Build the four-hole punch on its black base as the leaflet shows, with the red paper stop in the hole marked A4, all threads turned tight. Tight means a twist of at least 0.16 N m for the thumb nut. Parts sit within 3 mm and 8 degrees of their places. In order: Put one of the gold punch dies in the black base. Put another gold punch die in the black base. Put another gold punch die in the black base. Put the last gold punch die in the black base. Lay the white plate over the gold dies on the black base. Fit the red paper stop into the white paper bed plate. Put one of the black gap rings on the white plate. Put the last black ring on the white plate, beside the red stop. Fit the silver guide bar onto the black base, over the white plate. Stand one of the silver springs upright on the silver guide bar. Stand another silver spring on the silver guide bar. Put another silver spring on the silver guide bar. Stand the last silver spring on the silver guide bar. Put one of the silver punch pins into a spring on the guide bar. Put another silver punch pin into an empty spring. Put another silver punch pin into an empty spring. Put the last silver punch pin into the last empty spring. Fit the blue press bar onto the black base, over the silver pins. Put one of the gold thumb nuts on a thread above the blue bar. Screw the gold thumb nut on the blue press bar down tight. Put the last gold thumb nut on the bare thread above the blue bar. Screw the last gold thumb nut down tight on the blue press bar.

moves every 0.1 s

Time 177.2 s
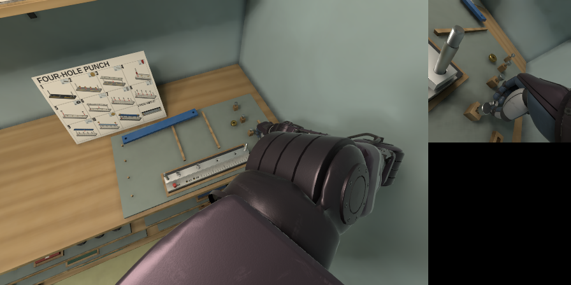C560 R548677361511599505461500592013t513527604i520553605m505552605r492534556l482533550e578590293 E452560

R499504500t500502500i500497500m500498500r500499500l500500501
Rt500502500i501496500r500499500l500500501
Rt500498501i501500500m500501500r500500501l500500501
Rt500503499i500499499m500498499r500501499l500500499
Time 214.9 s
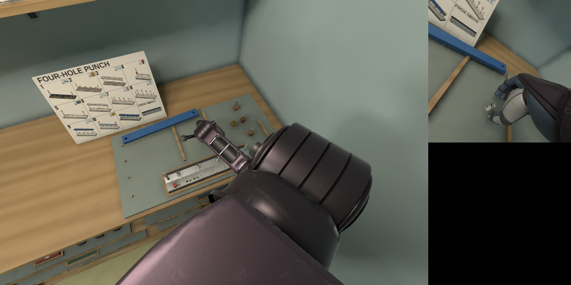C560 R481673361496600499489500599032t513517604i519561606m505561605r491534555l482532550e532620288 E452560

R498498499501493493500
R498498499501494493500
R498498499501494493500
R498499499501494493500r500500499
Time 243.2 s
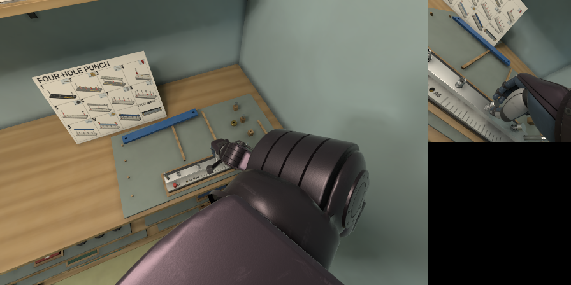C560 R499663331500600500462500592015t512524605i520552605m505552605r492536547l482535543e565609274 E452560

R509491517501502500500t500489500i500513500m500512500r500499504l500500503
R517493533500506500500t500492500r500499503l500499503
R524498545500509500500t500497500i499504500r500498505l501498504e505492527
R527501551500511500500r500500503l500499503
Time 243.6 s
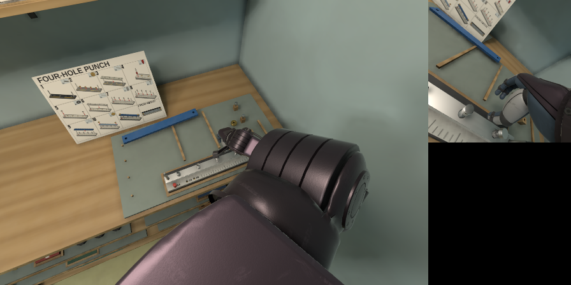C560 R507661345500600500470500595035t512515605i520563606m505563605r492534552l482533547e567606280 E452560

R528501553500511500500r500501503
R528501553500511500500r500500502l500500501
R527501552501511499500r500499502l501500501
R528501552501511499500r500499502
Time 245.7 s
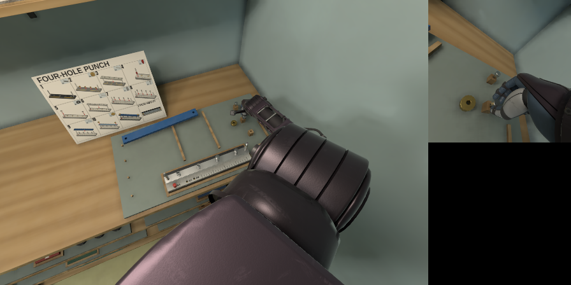C560 R529672388500600500500500600011t512528605i520551606m505551605r492534555l482533549e554604306 E452560

Rt501510497
hold
Rt500507498i499497499m500498499r500500498l500500498
Rr500500498
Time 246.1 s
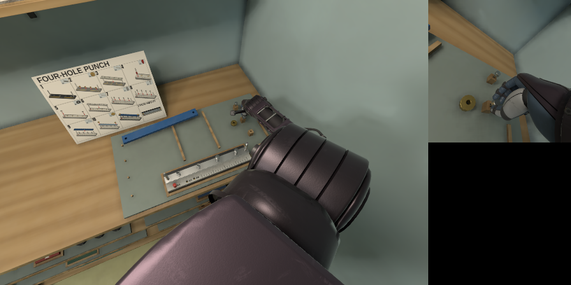C560 R530672388500600501500499600009t512529604i520550605m505551605r492534553l482533547e554604306 E452560

Ri499496499r500500498l500500498
Rm500497499r500500498l500500498
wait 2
R499496499r500501499l500501499
R499491499
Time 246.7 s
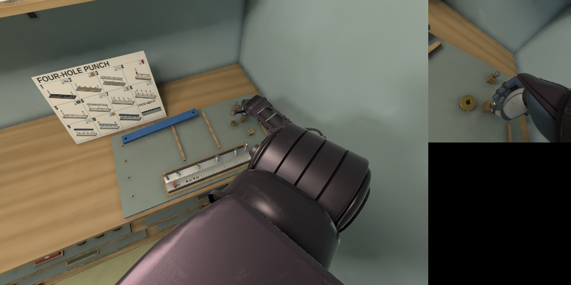C560 R530672388500600501500499600009t512529604i520550605m506551605r492533550l482534545e554604306 E452560

R499481500
R499472499e515487502
R498458498500498500500t501507498r499501499e522481503
R496449496500495500500
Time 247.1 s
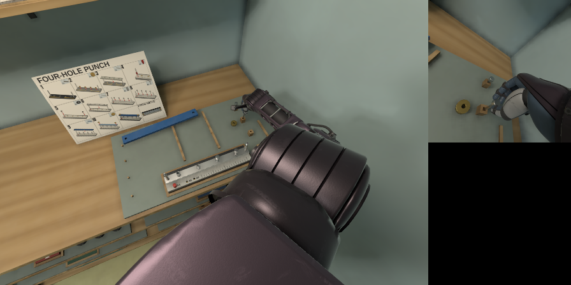C560 R529662387500600501499499600009t512529604i520550605m506551605r492535549l482534544e560600306 E452560

R487454483499492500500
R476466469499491500500t502509498i499495499m499496499r500501499
R468482458499490500500t502509497i499494498m499495498l500500499
R464492454500490500500r500501499
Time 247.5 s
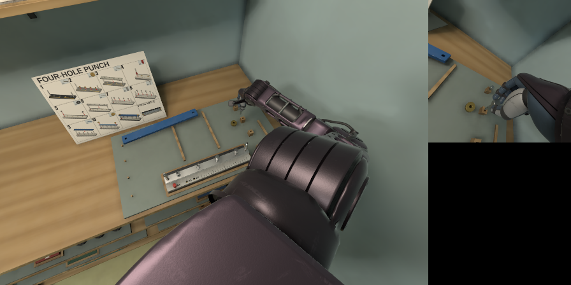C560 R524648380500600500490500599009t512529604i520550606m505551605r491536548l482534544e568596302 E452560

R462500451500489500500r500500499
R462501451500489501500m500497499
R462501451499489500500r500500499l500501500e499510485
R463501452499490500500t501510497e496510488
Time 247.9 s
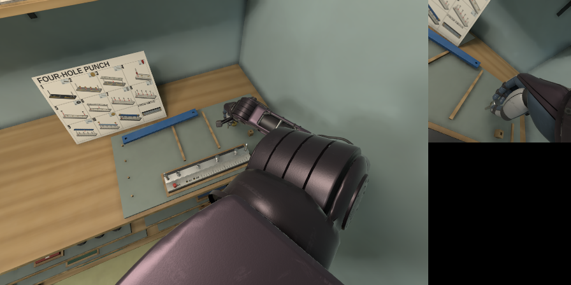C560 R508648359500600501474499597009t513529604i520550605m505550605r491536547l481535543e568600295 E452560

R463501452499490500500m500496498
R462501452499490500500t501509497
R462500452499490500500
R463501453500490501500
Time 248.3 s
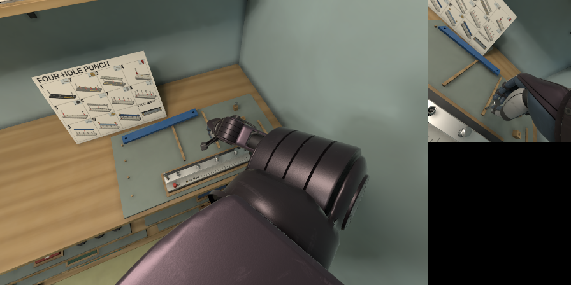C560 R496648343501600500463500593009t512529604i520550605m505550605r491536547l481535543e564606290 E452560

R465502455500490501500
R468504459499491500500
R476508471499494500500
R486511483500496500500t501508498m501497499
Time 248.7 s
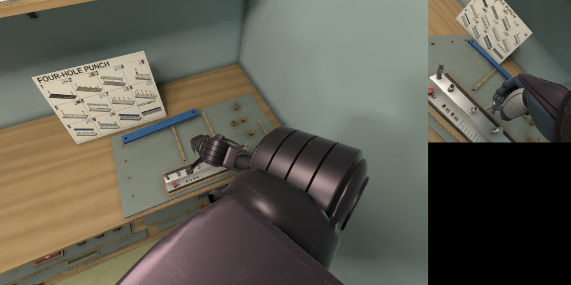C560 R482649325500600500451500587009t512529604i520550605m505550605r491536547l481535543e558612284 E452560

R494511493i499496499
R498508497t500506499m500498500l501499500
Rt500507498r500500501l501499501
Rm500497499
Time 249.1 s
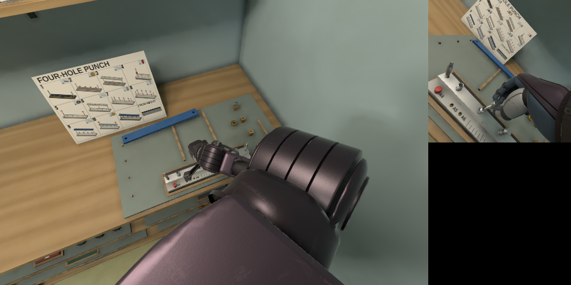C560 R481653323500600500450500586009t512528604i520550606m505551605r491536547l482535543e557612282 E452560

R499500500t501506499
Rt501505499i500496499m500497499r500499501l500500501
Ri500497499m500498499r500499501
R499501500t501505498r500499502l500500501
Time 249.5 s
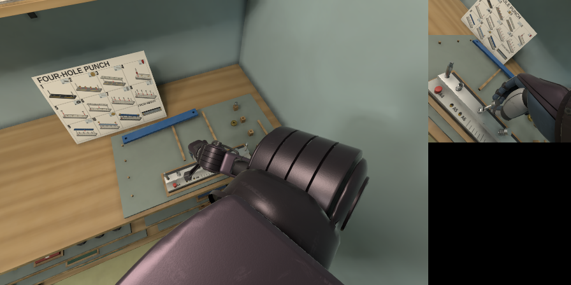C560 R481653323500600500450500586010t512528605i520550606m505551605r492535549l482534544e557612282 E452560

R499502500l500499501
R498503500t501504499i499498499l501499501
R498504500t501505499i499497499r500500501
R499505500t501507499m500497499
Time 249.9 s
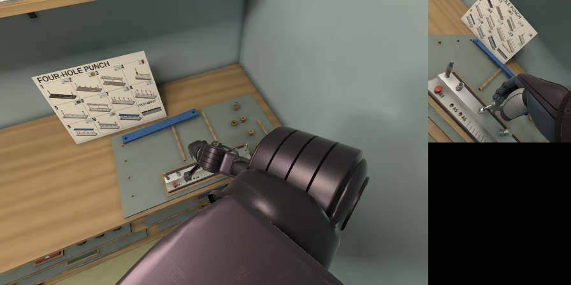C560 R481654323500600500450500586010t512528604i520550605m505551605r492535550l482533545e557613282 E452560

R499506500t501507498i499496499r500500499l500501500e501498502
R499506500l500501499
R499506500t501506498
R499507499t501505499i499497499
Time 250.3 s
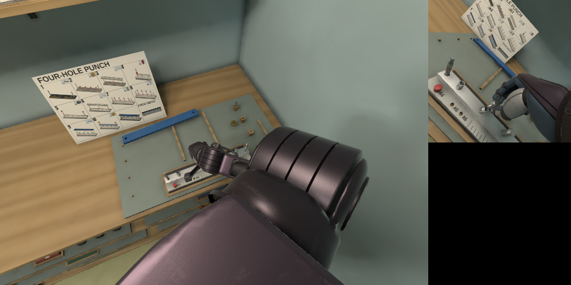C560 R481657324500600500450500586009t512528604i520550606m506551605r492535550l482534545e557613282 E452560

R499507499
R499506499l500500501
R499506500i500497499m500498499
R499506500t501505498r500500501
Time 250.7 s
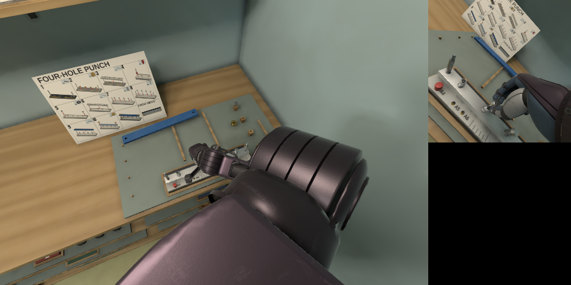C560 R481659323500600500450500586010t512528605i520550605m506550605r492535550l482534545e557613281 E452560

R499505500
R499504499
R500504499t501506499
R499505499t501507498i499496499
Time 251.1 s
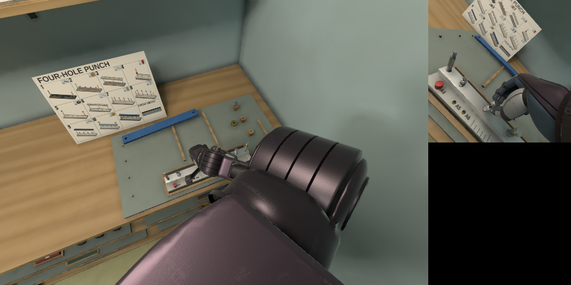C560 R481661323500600500450500586010t512528604i520550605m506550605r492535550l482534546e557613281 E452560

R499505500m499497499r500500499l500500499
R499506500
R499506500r500501499
R499505499r500501499
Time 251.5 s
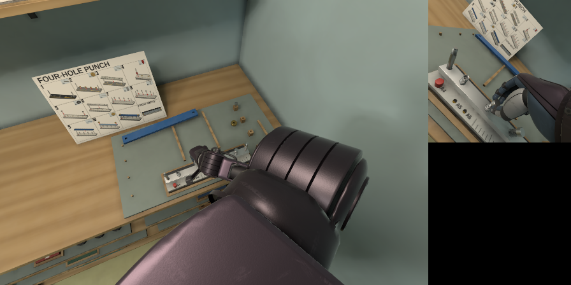C560 R481664324500600500450500586009t512528604i520550606m505550605r492535549l482534545e556613280 E452560

hold
hold
hold
Rt501503499i500498499m500499499
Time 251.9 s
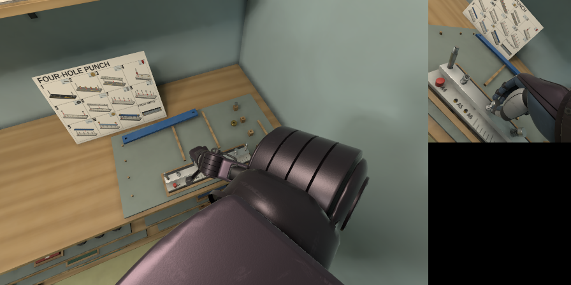C560 R481664323500600500450500586009t512528604i520550606m505550605r492536549l482534545e556613280 E452560

R499499500t499500500i500499500m500499500
R499498500t500498500i500502500m500502500
R500497501t500496500i500505500m500505500
R504494509500501500500t500490500i501512500m500511500r500500501l500500501
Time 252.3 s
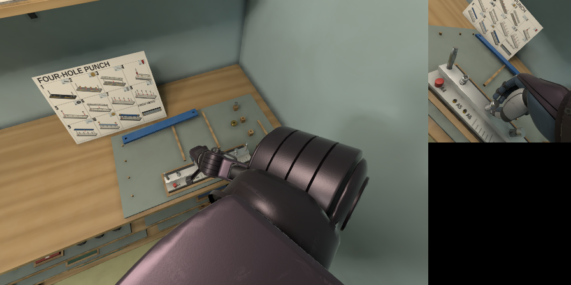C560 R481663324500600500450500587016t512525604i520553606m505554605r492536549l482534545e556613280 E452560

R509491519500503500500t500489500i500512500m500511500r500500503l501498502
R517493535500507500500t500492500r500498505l501499503
R524497548500511500500i499503500l500500501
R527500555500513500500l500500501
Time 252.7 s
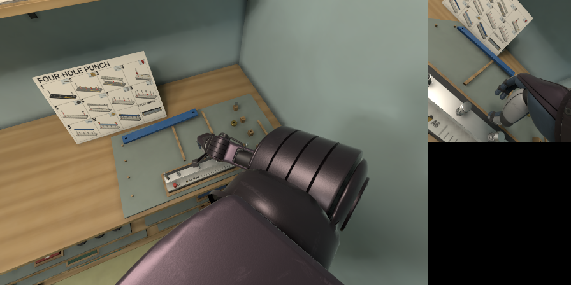C560 R488661339500600500459500591035t512516604i520563606m505563605r492534554l482533547e558611286 E452560

R528501556500513500500r500500502l500499502e502491525
R527501555500513500500m501500500e500492525
R528501556500514499500e497492525
R528501556500514499500l500500501
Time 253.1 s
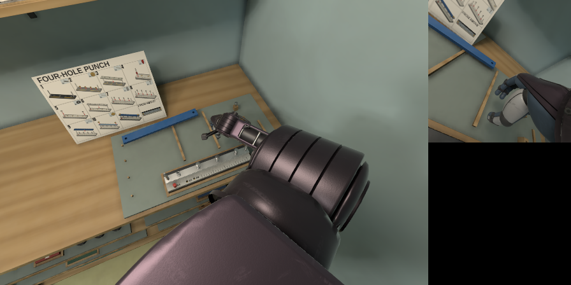C560 R498662358500600499474501597035t512515604i520563606m505563605r492534555l482532549e558608295 E452560

R528501555500513500500
R527501555501513500500
R528500555501513500500
R527501554501513499500
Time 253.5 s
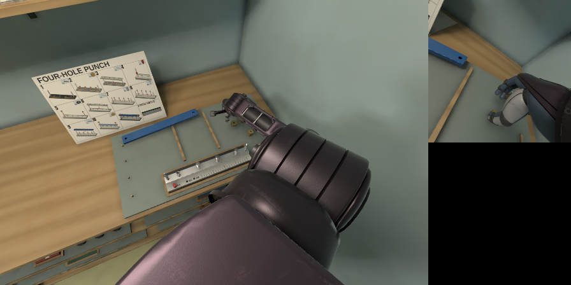C560 R510662382499600499494501600035t512515604i520563606m506563605r492534555l482532550e554605305 E452560

R527501554501513499500
R526502552501513499500
R524504548501512500500
R517507534500508500500
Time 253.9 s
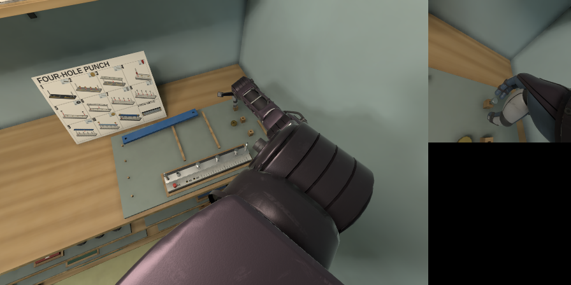C560 R520664402499600499510501599035t512515604i520563606m506563605r492534555l482532550e543601317 E452560

R509510519500505499500
R503508507
hold
hold
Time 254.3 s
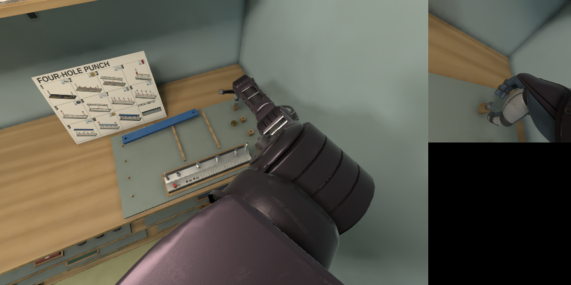C560 R522667405500600499513501599035t512515604i520563606m506563605r492534555l482532550e537600321 E452560

R500499498
hold
hold
R499506500t501512500i500487499m500488500
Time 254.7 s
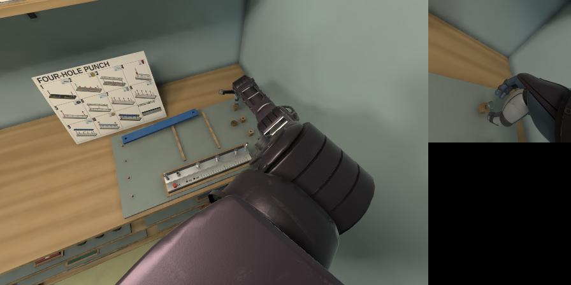C560 R522667405500600499513501599035t512516604i520563606m506563605r492534555l482532550e537600321 E452560

R499512501
R499514500t500512500i500490500m500488500
R499511499t500503500i500495500
R500507499t500503500
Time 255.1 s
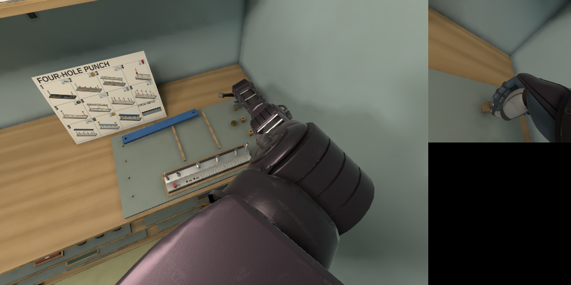C560 R522672406500600499513501599011t513526605i520551606m506550606r492534555l482532550e533599323 E452560

R500504499t500503499m499498499
Rt501509497i499497499m499496498r500500498l501501498
Rt501509497
Rt501510497i499495498m500495498r500500497
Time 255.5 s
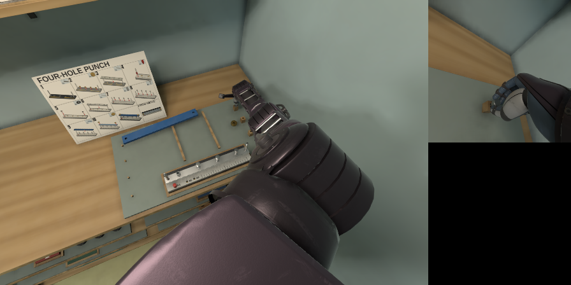C560 R522673406500600499513501599009t513528604i520550605m505550605r492534554l482533548e531599323 E452560

Rl500500498
Rt500507498r500500498
Rt500506498i499496499m500496499r500500498l500500498
Rr500500498l500500498
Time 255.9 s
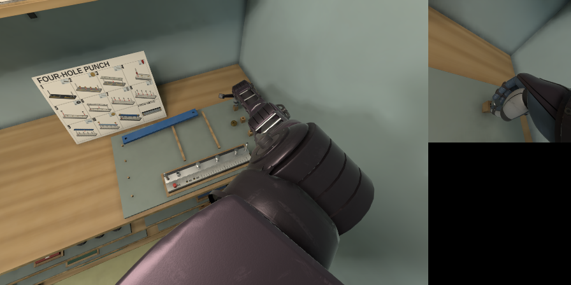C560 R522673406500600499513501599009t513528604i520550605m505549605r492534551l482533546e531599323 E452560

Ri499497499m500497499r500500498l500501498
Rr500501498
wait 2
R500499498
hold
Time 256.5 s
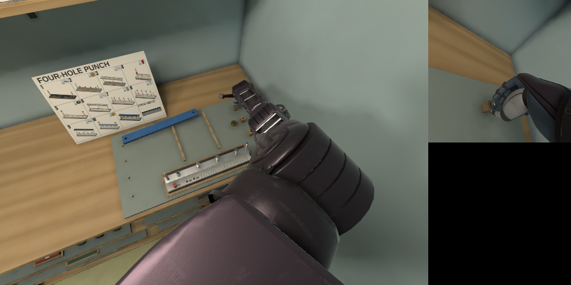C560 R522673406500600499513501599009t513528604i520550605m505549605r492535549l482534544e531599323 E452560

hold
hold
R499495498
R499490498
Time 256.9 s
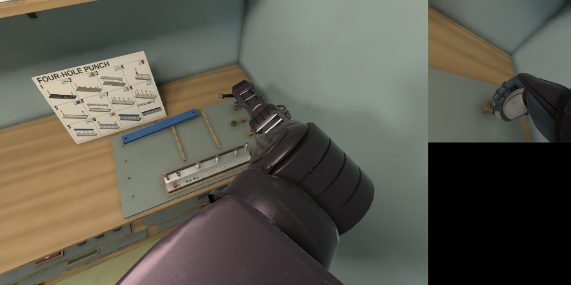C560 R522672406500600499513501599009t513528604i520550605m505549605r492535549l482534544e532599323 E452560

R500480498
R500470499
R499455498501497500500
R496447494500493501500
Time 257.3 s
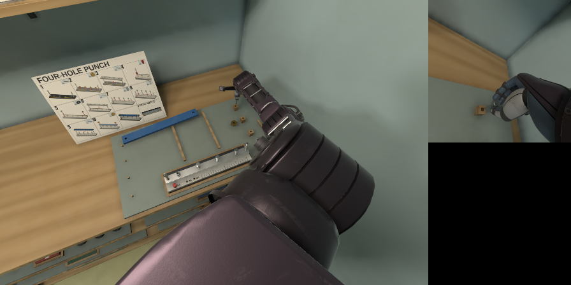C560 R522659405500600500511500599009t513528604i520550605m505549605r492535549l482534544e540599320 E452560

R487453480500489500500t500508498i499496499m500496498r499501499e539490490
R477468464500487500500t500509498i499495499m500495498l500501499
R468484452500486500500
R465493448499486501500t501510497r500501499
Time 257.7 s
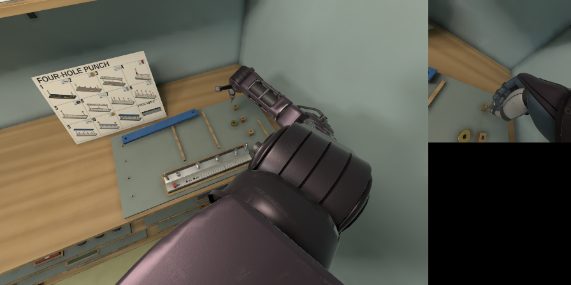C560 R513647392500600501494499600009t512528604i520549606m506549605r491536548l482535543e554597315 E452560

R464500447499486501500t501509497
R465501448499485500500t501508497m500496498
R465502448499485500500t500507498i499496498
R464501447499485500500
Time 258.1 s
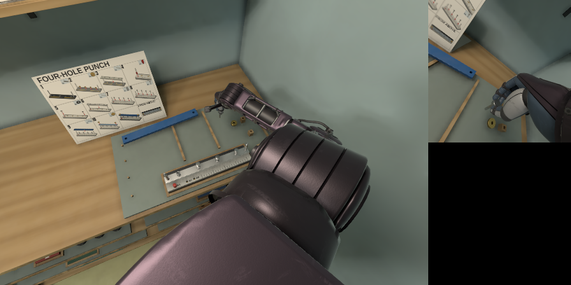C560 R500648372500600500475500597009t512527604i520549605m506549605r491536548l482535543e558601307 E452560

R465501447499486501500t500509497
R465501448500486500500t501510497e500507488
R465501448499486500500
R464501448499486500500r500500499
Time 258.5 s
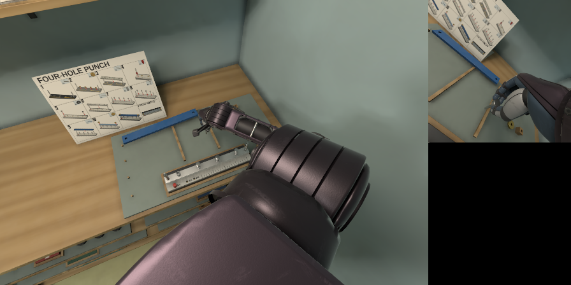C560 R487648352500600500457500590009t512528604i520550605m506549605r491536548l482535543e558604302 E452560

R465501449499486501500i499495499
R465501449500486501500
R465501448500485500500
R465500449500486500500
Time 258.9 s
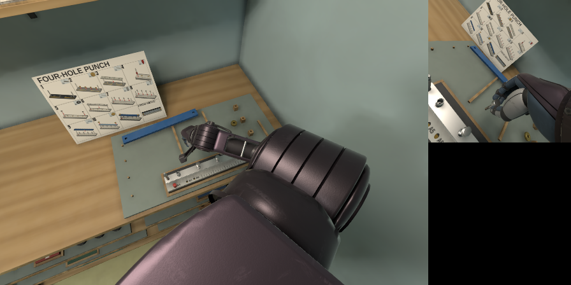C560 R475648334500600500443500582009t513528604i520550606m506549605r491536547l482535543e554610296 E452560

R466502451499486500500
R470504455499488500500
R478508468500491500500
R487511481t500506499i500497499m499497499
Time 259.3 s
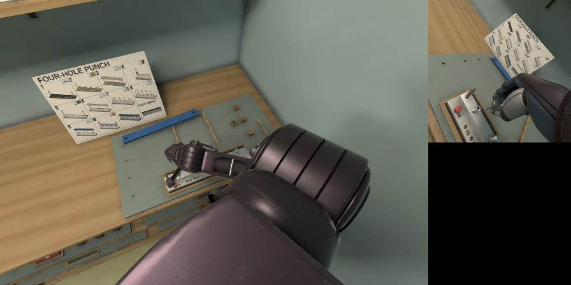C560 R464650317500600500430500572009t513528604i520550606m506549605r491536547l482535543e547615291 E452560

R495511492r500500501
R498508497
Rl500499501
Rr500499501
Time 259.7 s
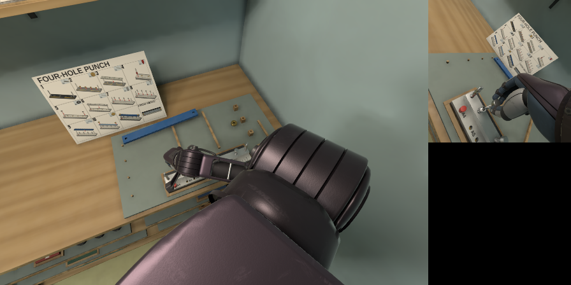C560 R463653315500600500430500571009t512528605i520550606m505550605r492536548l482535544e546616289 E452560

Rt500505498
Rt500504499r500499501l501500501
R500500500500499500500i499498499m500498499r500500502
Rt501506498i499497499m500497499l501500501
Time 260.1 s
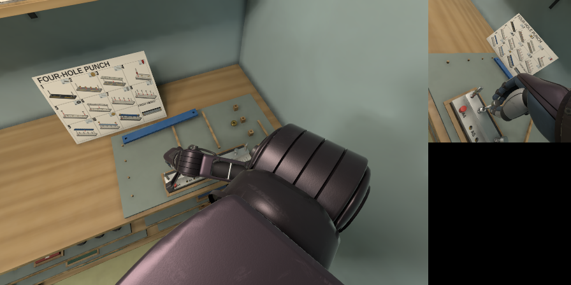C560 R463653316500600500429500570010t512527605i520550605m505549605r492535550l482534545e546616290 E452560

Rt501507498r500500501
R499500499
Rr500500499
Rl500500499
R498500500
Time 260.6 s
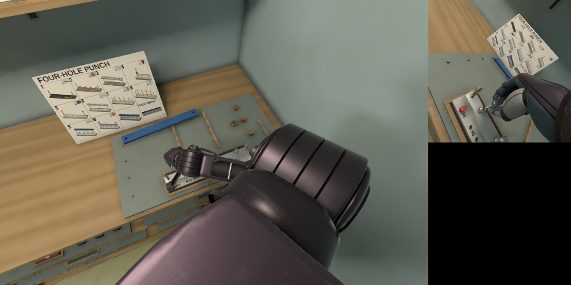C560 R463653315500600500429500570010t512528604i520550605m505550605r492535550l482534545e546616290 E452560

hold
hold
hold
R499501499
R499502498
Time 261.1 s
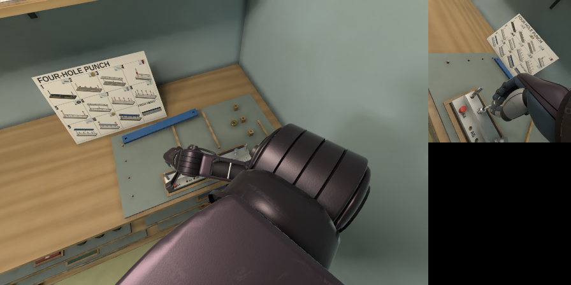C560 R462653316500600500429500570010t512528604i520550605m505550605r492535549l482534544e546616290 E452560

R499504498
R499505499
R499505499
R499505499
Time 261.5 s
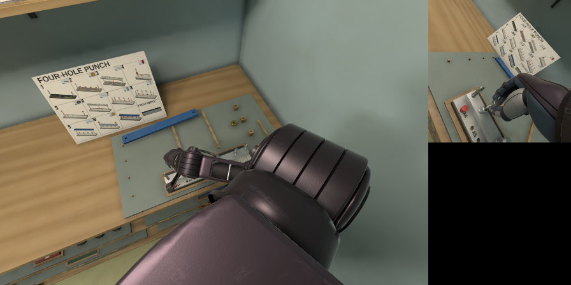C560 R462655315500600500429500570010t512528604i520550605m505550605r492535549l482534544e546616289 E452560

R499506500
R499506500
R500506500
R500506500
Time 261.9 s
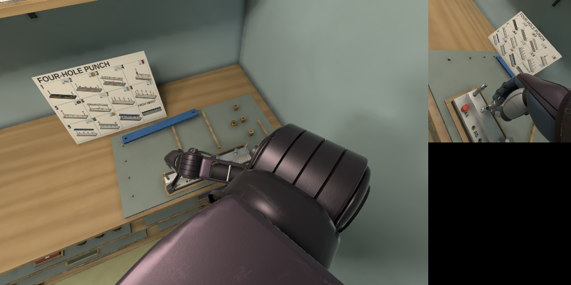C560 R462658315500600500429500570010t512528604i520550605m505550605r492535549l482534544e546616289 E452560

R499506500
R499506500
R499506499e501499502
R499505499
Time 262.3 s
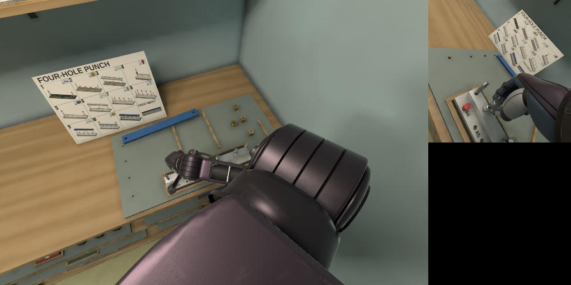C560 R462660316500600500429500570010t512528604i520550605m505550605r492535549l482534544e546616289 E452560

R499505500
R499505500
R499505499
R499505499
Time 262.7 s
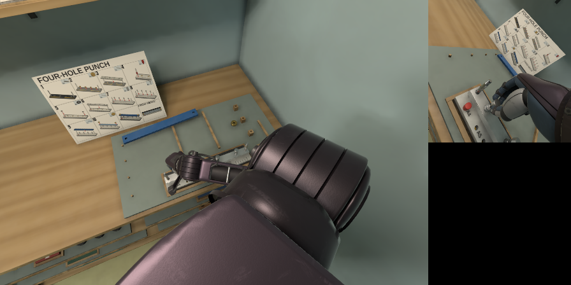C560 R462662316500600500429500570010t512528604i520550605m505550605r492535549l482534544e546616289 E452560

R500506499
R500506500
R499505500
hold
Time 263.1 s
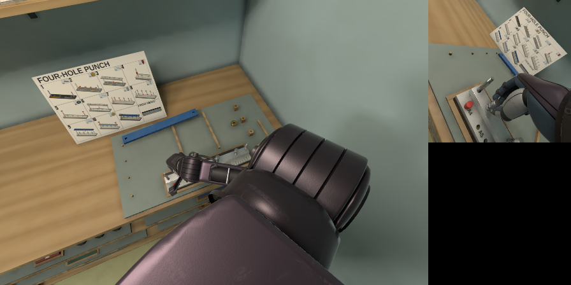C560 R462664316500600500429500570009t512528604i520550605m505550605r492535549l482534544e546616288 E452560

R499501499
hold
hold
hold
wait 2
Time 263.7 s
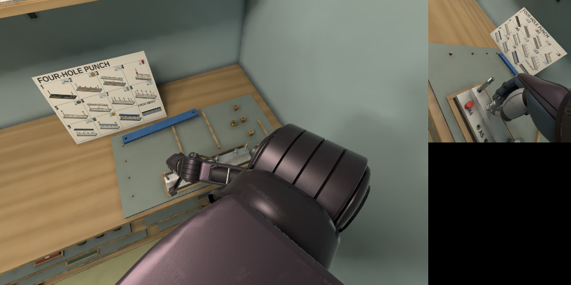C560 R462664316500600500429500570009t512528604i520550605m505549605r492535549l482534544e546616288 E452560

R500500500
hold
hold
hold
Rt500503499i500498499m500498499
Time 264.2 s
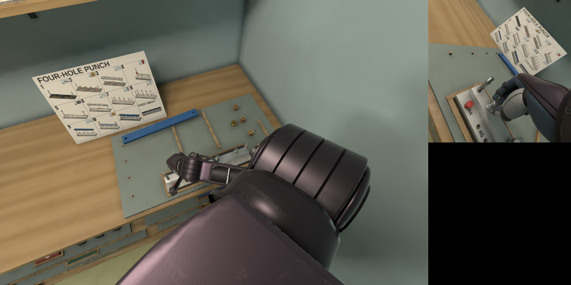C560 R463664316500600500429500570010t512528604i520550605m505549605r492535549l482534544e546616288 E452560

R499499500t500501500i500499500m500499500
Rt500498500i500502500m500502500
R498497501t500496500i500504500m500504500
R496493506500501500500t500491500i500511500m500511500r500500501l500500501
